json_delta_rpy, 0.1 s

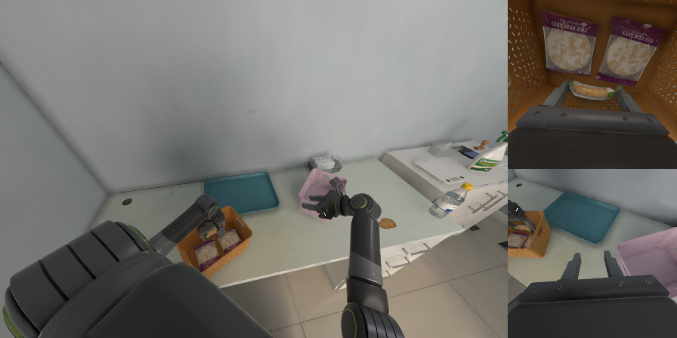R 608 105 215, 20 76 -62, 97 -22 4, 44. L 353 418 53, 2 7 -100, -94 34 0, 86. Camera 126 50 759, 63 42 -65, 55 -83 0

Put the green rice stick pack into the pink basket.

{"left": {"position": {"x": -0.5, "y": -1.7, "z": 20.2}}}
